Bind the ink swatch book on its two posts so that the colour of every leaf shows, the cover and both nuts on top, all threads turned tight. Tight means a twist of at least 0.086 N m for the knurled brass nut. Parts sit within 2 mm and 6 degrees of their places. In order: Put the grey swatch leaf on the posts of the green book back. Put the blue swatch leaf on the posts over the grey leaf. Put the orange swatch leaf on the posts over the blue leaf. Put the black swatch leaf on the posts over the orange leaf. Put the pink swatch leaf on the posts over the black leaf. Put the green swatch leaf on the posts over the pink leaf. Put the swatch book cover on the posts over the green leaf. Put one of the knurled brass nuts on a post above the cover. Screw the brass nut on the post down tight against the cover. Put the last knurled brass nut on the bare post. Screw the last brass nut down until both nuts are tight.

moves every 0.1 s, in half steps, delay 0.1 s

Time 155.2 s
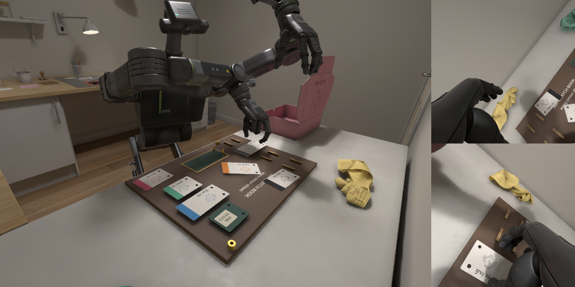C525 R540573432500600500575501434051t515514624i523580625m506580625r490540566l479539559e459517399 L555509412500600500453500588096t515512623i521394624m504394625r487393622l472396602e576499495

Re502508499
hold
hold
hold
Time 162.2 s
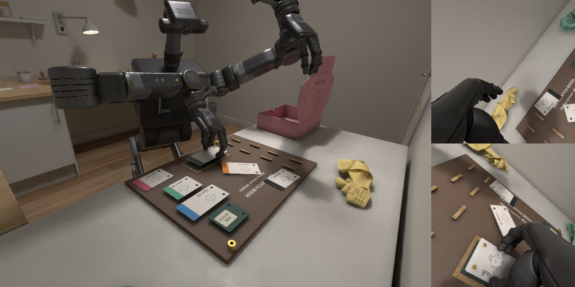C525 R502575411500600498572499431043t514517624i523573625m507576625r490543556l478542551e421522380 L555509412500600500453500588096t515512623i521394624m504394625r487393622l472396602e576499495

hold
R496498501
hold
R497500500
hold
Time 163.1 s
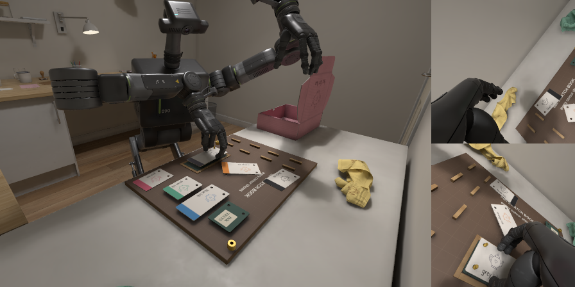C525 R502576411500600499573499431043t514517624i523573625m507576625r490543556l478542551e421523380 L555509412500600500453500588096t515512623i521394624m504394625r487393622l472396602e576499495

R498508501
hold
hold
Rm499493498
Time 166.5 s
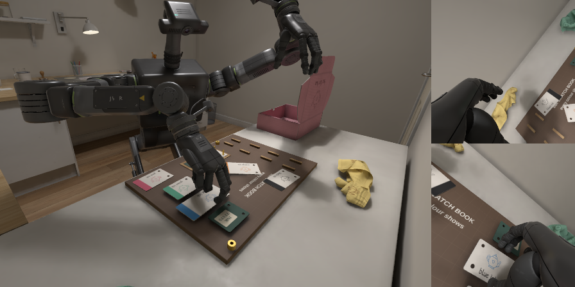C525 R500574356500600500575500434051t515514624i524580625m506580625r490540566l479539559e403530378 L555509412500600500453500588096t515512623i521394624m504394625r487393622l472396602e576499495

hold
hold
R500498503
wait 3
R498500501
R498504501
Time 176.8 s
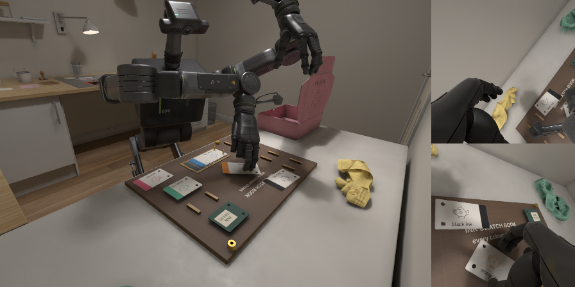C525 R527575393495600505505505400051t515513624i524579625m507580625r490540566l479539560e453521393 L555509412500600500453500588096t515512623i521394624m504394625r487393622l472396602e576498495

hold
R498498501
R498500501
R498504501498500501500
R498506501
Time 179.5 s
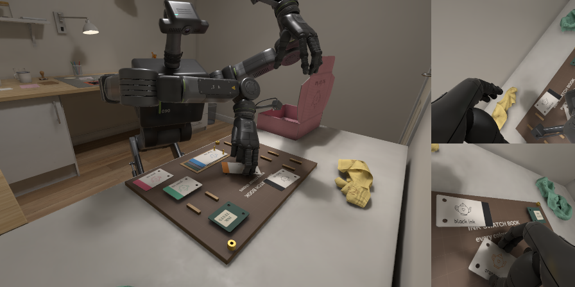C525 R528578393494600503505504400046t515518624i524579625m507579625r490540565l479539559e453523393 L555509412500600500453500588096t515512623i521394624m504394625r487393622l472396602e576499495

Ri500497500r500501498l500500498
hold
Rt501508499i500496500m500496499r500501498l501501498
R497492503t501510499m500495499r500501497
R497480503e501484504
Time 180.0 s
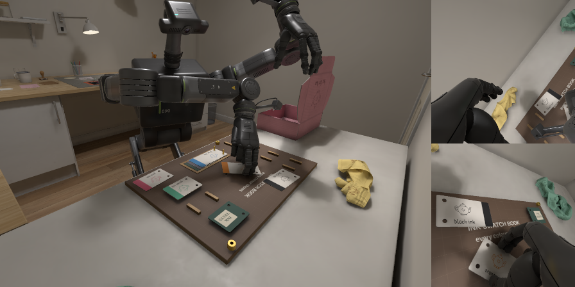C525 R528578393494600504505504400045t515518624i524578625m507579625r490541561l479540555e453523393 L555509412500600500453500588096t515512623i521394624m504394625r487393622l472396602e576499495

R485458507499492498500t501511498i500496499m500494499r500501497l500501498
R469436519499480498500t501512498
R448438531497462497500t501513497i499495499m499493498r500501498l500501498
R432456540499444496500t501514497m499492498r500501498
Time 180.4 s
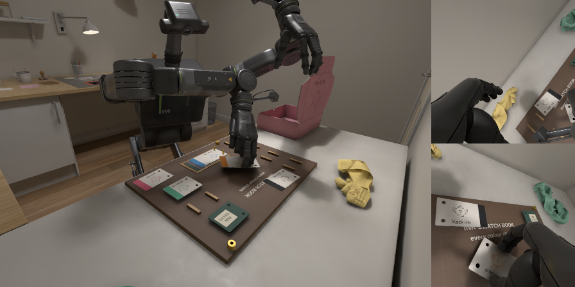C525 R524569396495600502515503401043t515520624i524577625m507579625r490542558l479541553e446516390 L555509413500600500453500588096t515512623i521394624m504394625r487393622l472396602e576498495

R421476543499434496500l500501498
R421494546499432496500e395500463
R428512542500440494500
R440526535502452496500
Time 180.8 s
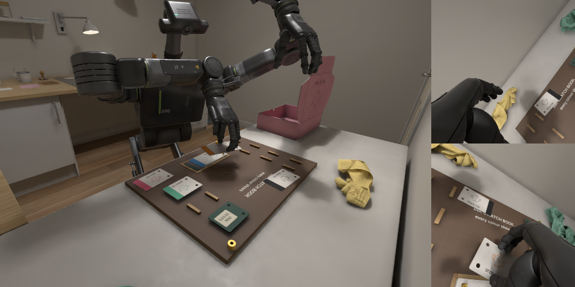C525 R508565405498600499559500419043t515520624i523577625m506579625r490543557l478542551e424516382 L555509412500600500453500588096t515512623i521394624m504394625r487393622l472396602e576499495

R460530524500468497500
R479526513500484500500
R492516506
hold
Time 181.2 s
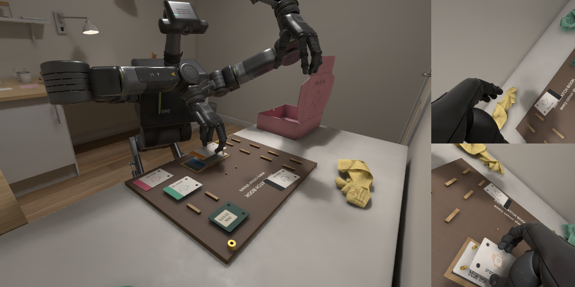C525 R501571409500600499574499432043t515520624i523577625m506579625r490543557l478542551e418521380 L555509412500600500453500588096t515512623i521394624m504394625r487393622l472396602e576499495

R498500501
hold
hold
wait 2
R501498504
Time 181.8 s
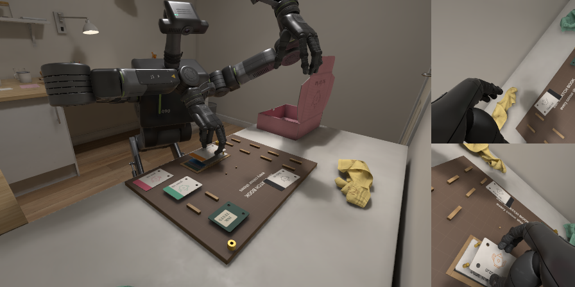C525 R501572409500600499573499432043t515520624i523577625m506579625r490543557l478542551e418521380 L555509412500600500453500588096t515512623i521394624m504394625r487393622l472396602e576499495

R502498509
R503498510
R505498512
R503500510
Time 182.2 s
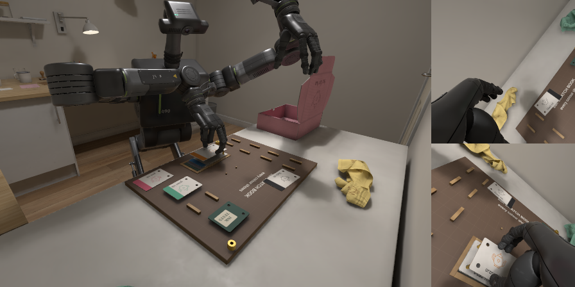C525 R502572411500600499573499432043t515520624i523577625m506579625r490543557l478542551e420521380 L555509412500600500453500588096t515512623i521394624m504394625r487393622l472396602e576499495

R502500509
R501502507
R500502506
R497506503
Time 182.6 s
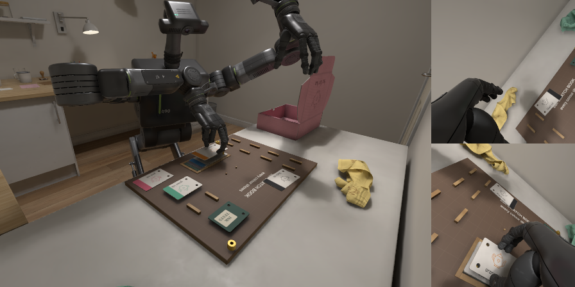C525 R503572412500600499573499432043t515520624i523577625m506579625r490543557l478542551e422521381 L555509412500600500453500588096t515512623i521394624m504394625r487393622l472396602e576499495

R498508501
R497508500
R497506500
R497504500
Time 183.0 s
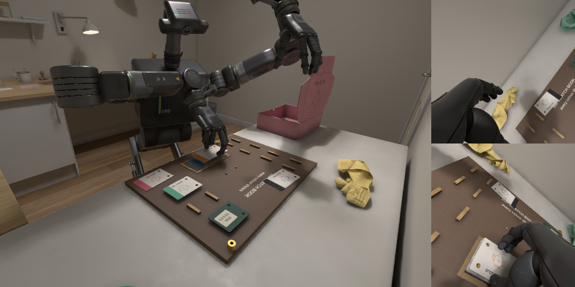C525 R503574412500600499573499432043t514520624i523577625m506579625r490543557l478542551e422522380 L555509412500600500453500588096t515512623i521394624m504394625r487393622l472396602e576499495

R498502501
hold
R500500503
R497500503
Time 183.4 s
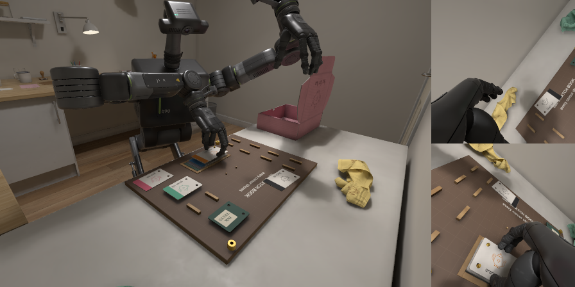C525 R503575413500600499573499432043t514520624i523577625m506579625r490543557l478542551e422522380 L555509412500600500453500588096t515512623i521394624m504394625r487393622l472396602e576499495

hold
hold
R497500500
hold
R499502498
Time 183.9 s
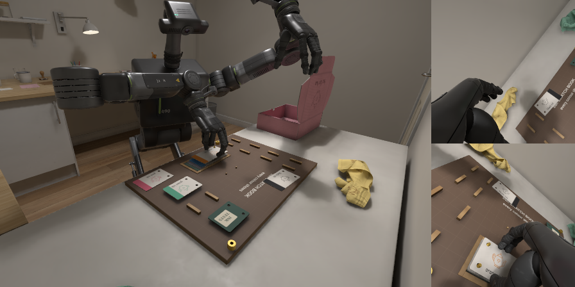C525 R503575413500600499573499432043t514520624i523577625m506579625r490543557l478542551e422523380 L555509412500600500453500588096t515512623i521394624m504394625r487393622l472396602e576499495

R498502501
R498502501
R498504501
R498504501
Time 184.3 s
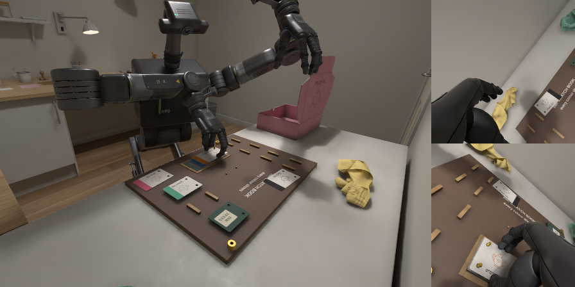C525 R503576412500600499573499432043t514520624i523577625m506579625r490543557l478542551e422523380 L555509412500600500453500588096t515512623i521394624m504394625r487393622l472396602e576499495

hold
hold
hold
Rt502512498m500493499
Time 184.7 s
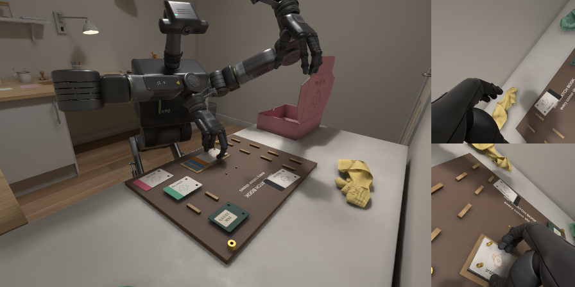C525 R503577413500600499573499432043t514520624i523577625m506579625r490543557l478542551e422524380 L555509412500600500453500588096t515512623i521394624m504394625r487393622l472396602e576499495

Rt501505499i500498500m500496499r500499502l500500502
Rt501497500i501502500m500499500r500499505l501497505
Rt501494500i501503500m500501500r500498508l501497507
Rt501493500
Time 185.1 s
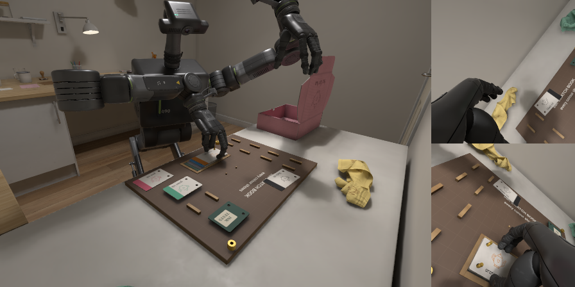C525 R503577413500600499573499432046t515518624i524578625m506579625r490541562l479539556e422524380 L555509412500600500453500588096t515512623i521394624m504394625r487393622l472396602e576499495

Rt500495500m500501500r500499504l500500504
Rt500498500l500500502
hold
R497496500t500501500r500500501
R497494500
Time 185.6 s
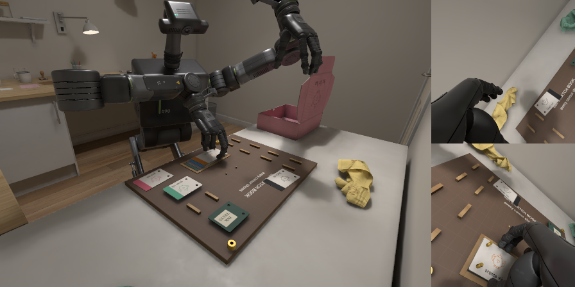C525 R503577413500600499573499432051t515513624i524579625m506580625r490540566l479539560e422524380 L555509412500600500453500588096t515512623i521394624m504394625r487393622l472396602e576499495

R500488500
R502478499
R518468490
R545462475e519482507
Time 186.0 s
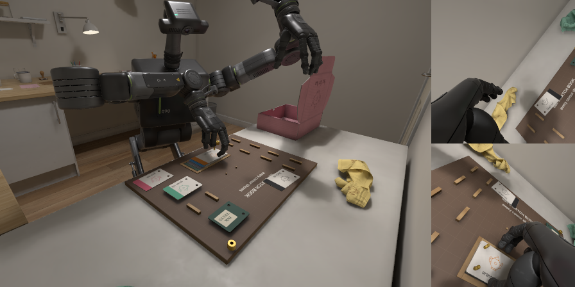C525 R504573411500600499573499432051t515514624i524579625m506580625r490540566l479539560e423522381 L555509412500600500453500588096t515512623i521394624m504394625r487393622l472396602e576499495

R568466463502502499500e536486511
R580476455502504499500e544494512
R585486454e554502514
R586492453499504498500e560506518
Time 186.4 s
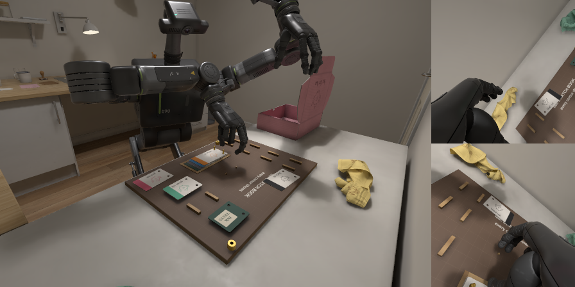C525 R521568403500600500572500431051t515514624i524579625m506580625r490540566l479539560e432520383 L555509412500600500453500588096t515512623i521394624m504394625r487393622l472396602e576499495

R586496453499504498500
R585500451499504498500
R585508451499504498500
R585514451500504497500
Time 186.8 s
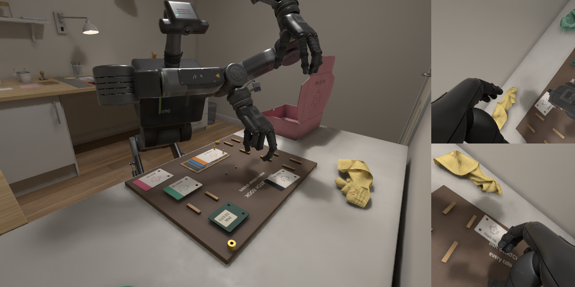C525 R540568392499600500570500429051t515514624i524580625m506580625r490540566l479539560e445522388 L555509413500600500453500588096t515512623i521394624m504394625r487393622l472396602e576499495

R579522457500504497500
R564528464e557522533
R543530477
R521524487
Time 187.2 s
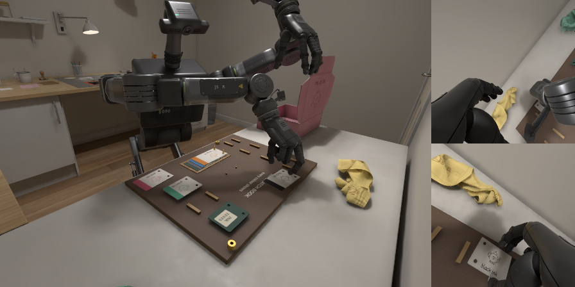C525 R554574384500600501569501427051t515514624i524580625m506580625r490540566l479539560e457527395 L555509412500600500453500588096t515512623i521394624m504394625r487393622l472396602e576498495

R506518495
hold
hold
R497498503
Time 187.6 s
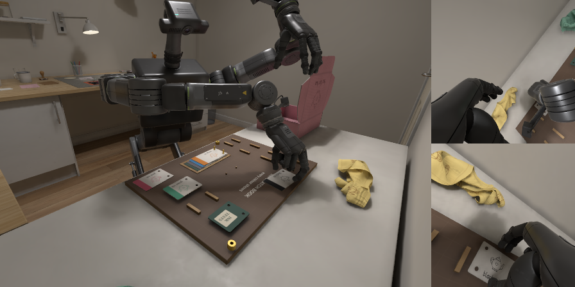C525 R555576384500600500569500427051t515514624i524580625m506580625r490540566l479539560e458529395 L555509412500600500453500588096t515512623i521394624m504394625r487393622l472396602e576498495

hold
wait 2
R494498500
hold
hold
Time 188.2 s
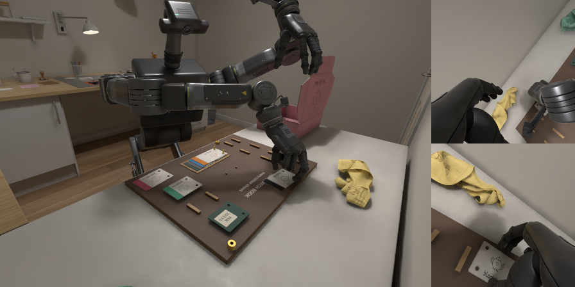C525 R555576384500600500569500427051t515514624i524580625m506580625r490540566l479539560e458529395 L555509412500600500453500588096t515512623i521394624m504394625r487393622l472396602e576498495

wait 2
R498500501
R498504501498500501500
R498508501
R498508501
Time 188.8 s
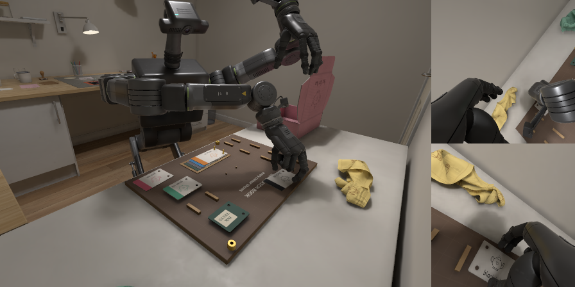C525 R555577384500600500569500427051t515514624i524580625m506580625r490540566l479539560e458529395 L555509412500600500453500588096t515512623i521394624m504394625r487393622l472396602e576498495

R497508500
R497506500
hold
hold
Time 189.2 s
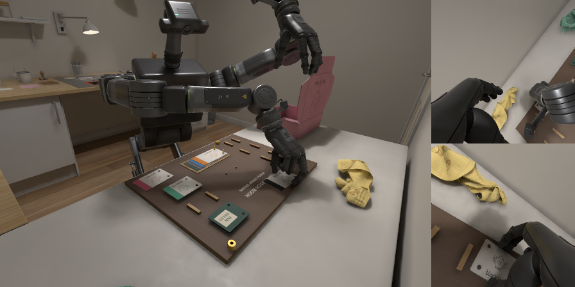C525 R555579384500600499569500427051t515514624i524580625m506580625r490540566l479539560e458530395 L555509413500600500453500588096t515512623i521394624m504394625r487393622l472396602e576498495

hold
Rt500505500i500495500m500495500
hold
Ri500495500
Rt500504500i500495500m500495500
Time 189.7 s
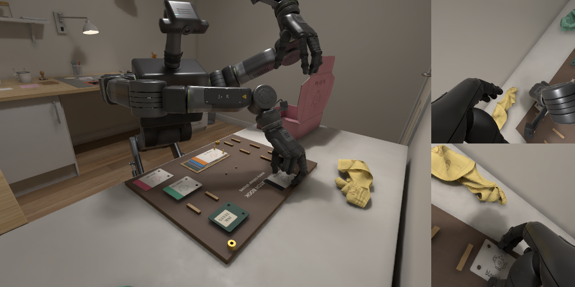C525 R555579384500600499569500427045t515516624i524576625m506577625r490540566l479539560e458530395 L555509412500600500453500588096t515512623i521394624m504394625r487393622l472396602e576498495

R497502503t500504500m500495500
Rt500499500i500495500m500495500
Rt500505500i499498500m500497499r500500499
Rt500511498i499495499m500495498r500500497l500500498
Rt501517497i499493498m500492497l501500497
Rm500492498r500500497
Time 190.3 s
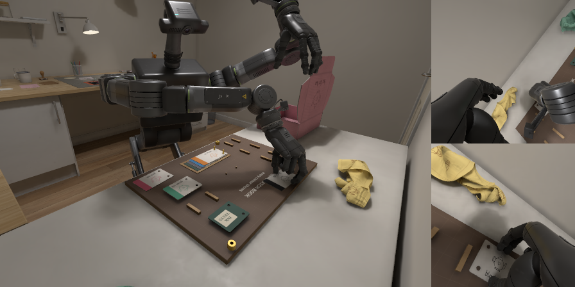C525 R555579383500600499569499427043t515517624i524574625m506576625r490540564l479539559e458530395 L555509412500600500453500588096t515512623i521394624m504394625r487393622l472396602e576498495

Rr500500497l501501497
hold
Rr500500497l500500498
Rr500500497l500500498
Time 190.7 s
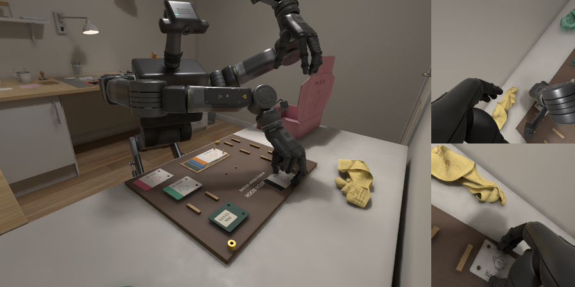C525 R555579384500600499569499427043t515517624i524574625m507576625r491540561l479540555e458530395 L555509413500600500453500588096t515512623i521394624m504394625r487393622l472396602e576498495

R497494503
R497480503r499501497l500501498
R484460509500500500500
R460442518
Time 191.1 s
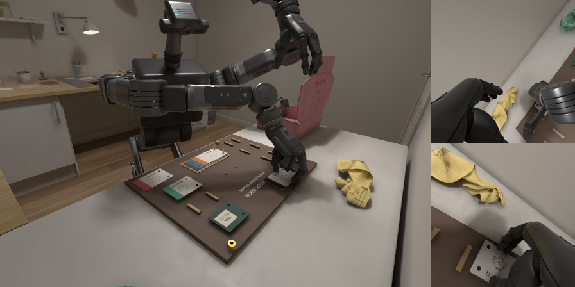C525 R554575384500600500569500427043t514517624i524574625m507577625r490541558l479540552e457528395 L556509412500600500453500588096t515512623i521394624m504394625r487393622l472396602e576498495

R437440530500498500500r500501499l500501499e451460473
R417454539500496500500e435466466
R409470544500496500500e429474466
R405480546500496500500r500501499l500501499e430482470
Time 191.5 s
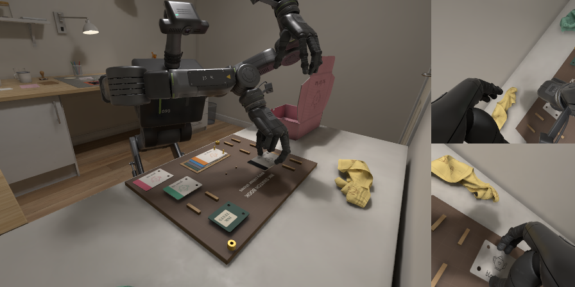C525 R538566392500600499570499429043t514517624i524574625m507577625r490542557l478541552e444521388 L555509412500600500453500588096t515512623i521394624m504394625r487393622l472396602e576499495

R404488548501496502500e431486475
R401492547501496502500
R400502549501496502500
R402510549501496502500
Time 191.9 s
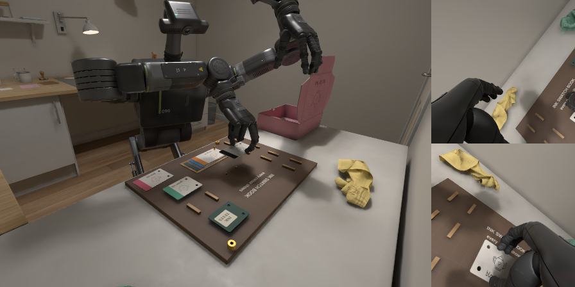C525 R518564401501600499572499431043t514517624i524574625m507577625r490542556l478542551e429518383 L555509413500600500453500588096t515512623i521394624m504394625r487393622l472396602e576499495

R413516543
R425524538500496500500e455508491
R447526527e469506495
R470524515
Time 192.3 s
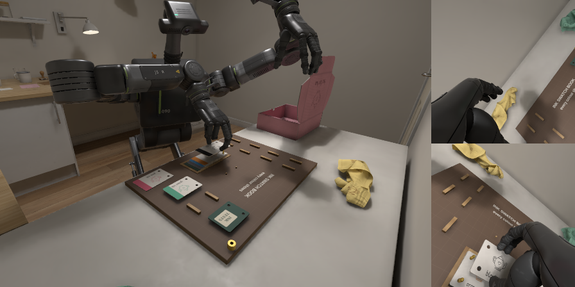C525 R503569409501600498573498432043t514517624i524574625m507576625r490542556l478542551e419520380 L555509412500600500453500588096t515512623i521394624m504394625r487393622l472396602e576499495

R487516506
R495508504501500502500
hold
hold
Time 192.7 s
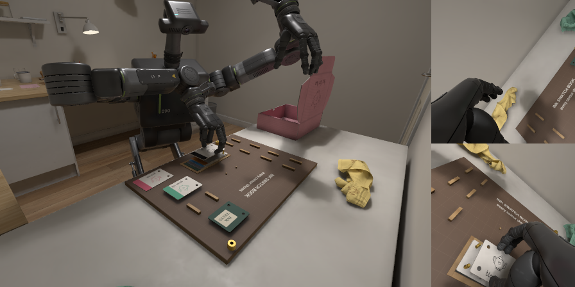C525 R501572410500600499573499432043t514517624i524574625m507576625r490542556l478542551e418521380 L555509412500600500453500588096t515512623i521394624m504394625r487393622l472396602e576499495

hold
R500498503
R502498506498500501500
R504498507
R505498509
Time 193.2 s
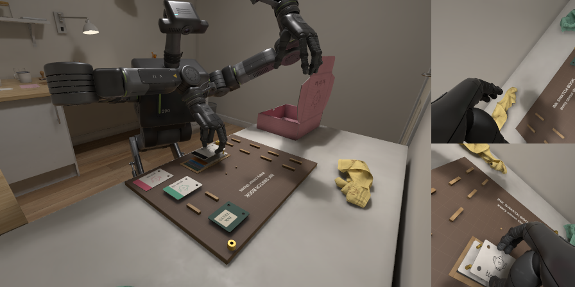C525 R502572411500600498573499432043t514517624i524574625m507576625r490542556l478542551e420520381 L555509412500600500453500588096t515512623i521394624m504394625r487393622l472396602e576499495

R505500509
R505500509
R504502507498500501500
R501502504
